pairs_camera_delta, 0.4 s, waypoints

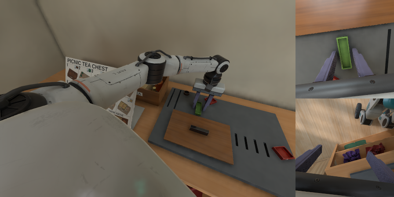R 367 324 -5, 0 72 69, -66 -52 54, 128. L 287 47 662, 0 72 70, -93 -26 26, 44. Base. Head 49 44. Camera 532, 0 -72 -69

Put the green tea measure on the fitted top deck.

L: position x=+0 y=-3 z=-3 grip=-44 | base forward=+0 left=+0 turn_left=+0.0
